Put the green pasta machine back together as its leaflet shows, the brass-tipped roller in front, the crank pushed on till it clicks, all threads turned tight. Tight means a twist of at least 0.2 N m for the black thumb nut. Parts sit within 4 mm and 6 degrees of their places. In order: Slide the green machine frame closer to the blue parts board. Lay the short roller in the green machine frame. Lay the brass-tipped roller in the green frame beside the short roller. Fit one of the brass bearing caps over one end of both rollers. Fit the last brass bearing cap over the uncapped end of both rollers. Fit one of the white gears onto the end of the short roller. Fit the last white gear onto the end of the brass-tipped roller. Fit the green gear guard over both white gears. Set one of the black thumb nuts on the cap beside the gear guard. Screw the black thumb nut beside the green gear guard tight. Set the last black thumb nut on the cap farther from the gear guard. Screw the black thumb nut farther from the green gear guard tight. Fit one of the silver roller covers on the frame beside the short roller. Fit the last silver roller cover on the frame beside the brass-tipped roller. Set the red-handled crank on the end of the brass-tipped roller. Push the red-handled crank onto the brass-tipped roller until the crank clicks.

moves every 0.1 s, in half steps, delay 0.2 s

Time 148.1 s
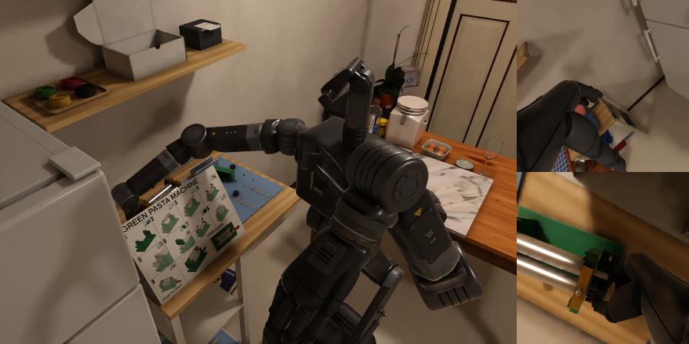C537 R378748515456552573548583470003t516534624i515560626m507545563r490543556l478542551e444674525 L513616324500600500577500564096t515512623i521394624m504394625r487393622l472396602e575631350

hold
Rt501506498i501494498
Rt500501500i500499500
Rt500499500i500501500
Rt500499500i500502500
Rt500498500i500502500
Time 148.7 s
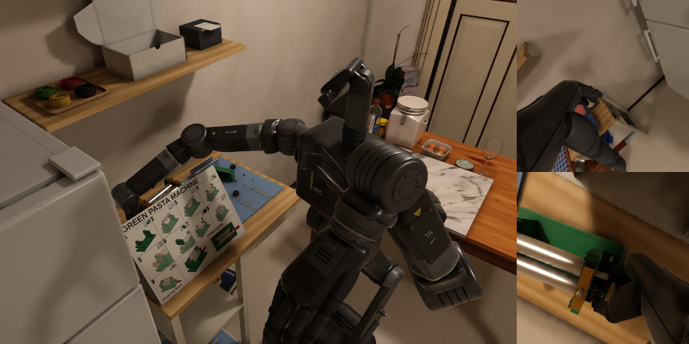C537 R379748515456552573548583470004t516533624i515560626m507545563r490543556l478542551e444674525 L513616324500600500577500564096t515512623i521394624m504394625r487393622l472396602e575631350

Rt500498500i499503500
Rt500495500i499505500m500500502r500499502l500499501
Rt500496500i500504500m500501504r500496503l501497503
Ri500502500m500499507r500499505l501498505
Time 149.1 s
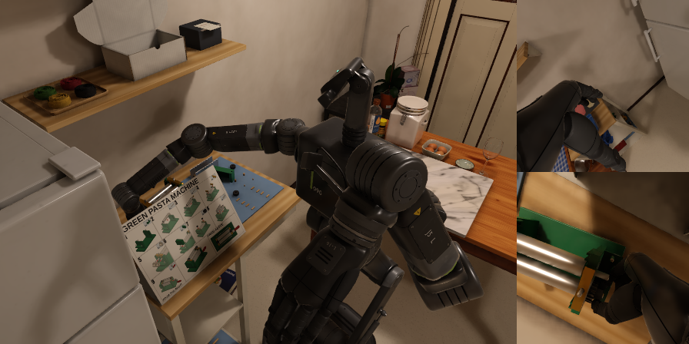C537 R379748516456552573548583470008t515531624i515563626m507545563r490543556l478542551e444674525 L513616324500600500577500564096t515512623i521394624m504394625r487393622l472396602e575631350

Rm500499504r500499504
R503492496m500498505r500501505l500500502
R503480485m500499504l500500502
R504464477r500500503
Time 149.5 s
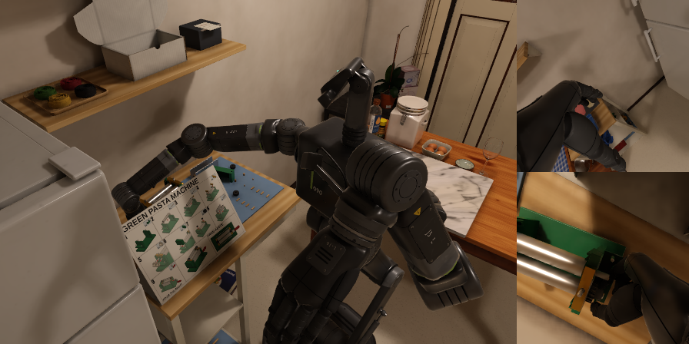C537 R379748516456552573548583470013t515527624i515567626m507544569r490541561l479539555e444674525 L513616324500600500577500564096t515512623i521394624m504394625r487393622l472396602e575631350

R506442474497500499500m499500502r500500502l500500502e495470498
R515426485493504499500m499501502
R537422505483512498500r500499501l500500502
R560434526476520497500r500499501
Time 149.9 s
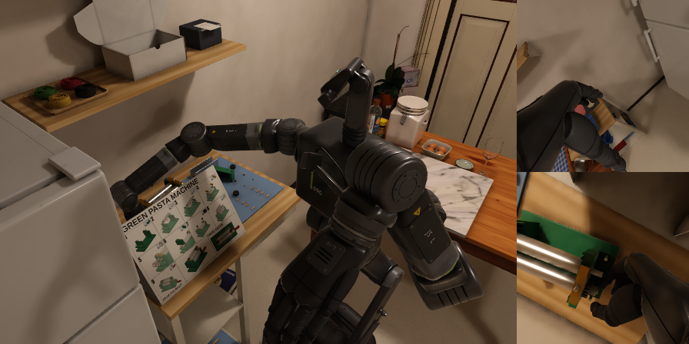C537 R379742512456553573548582470013t515527624i515567626m507543573r490541565l478539557e443671525 L513616324500600500577500564096t515512623i521394624m504394625r487393622l472396602e575631350

R577454540470524496500l501500501
R586478544468524495500t500497500i500502500
R586498544468524495500
R583510543468524495500
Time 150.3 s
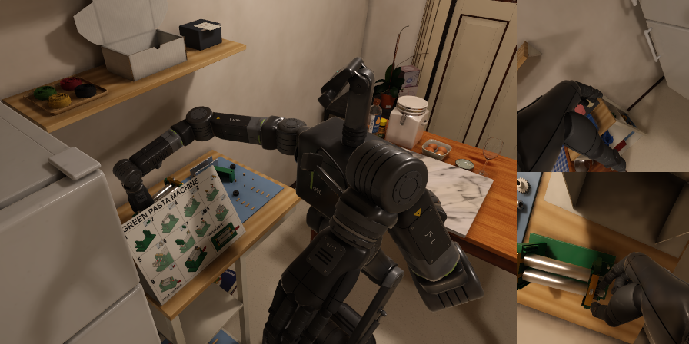C537 R389730515464564568545576453013t515527624i515567626m506544574r490540566l478539559e448664542 L513616324500600500577500564096t515512623i521394624m504394625r487393622l472396602e575631350

R580518541468524495500
R577522540468524495500
R574526539469524497500
R575528541468524495500
